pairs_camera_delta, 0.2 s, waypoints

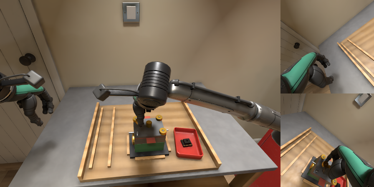R -2 84 445, -2 82 57, -10 -57 81, 9, tips 15 30 124, 15 63 125, 7 45 63, -10 42 56, -22 42 51. L -295 68 420, -1 82 57, 10 57 -82, 35, tips 15 -22 125, 24 -72 126, 7 -72 126, -10 -41 66, -21 -39 59. Base. Camera 484, 1 -82 -57

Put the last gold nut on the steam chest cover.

R: position x=-6 y=+18 z=-14 rotation rx=-0.4 ry=+0.0 rz=-0.1 grip=-9 thumb thumb_x=+1 thumb_y=+10 thumb_z=-3 index index_x=+2 index_y=-9 index_z=-2 middle middle_x=+0 middle_y=+0 middle_z=+0 ring ring_x=+0 ring_y=+0 ring_z=+0 little little_x=+1 little_y=-1 little_z=+1 | L: position x=+0 y=+0 z=+0 grip=+1 thumb thumb_x=+0 thumb_y=+0 thumb_z=+0 index index_x=+0 index_y=+0 index_z=+0 middle middle_x=+0 middle_y=+0 middle_z=+0 ring ring_x=+0 ring_y=+0 ring_z=+0 little little_x=+0 little_y=+0 little_z=-1 | base forward=+0 left=+0 turn_left=+0.0
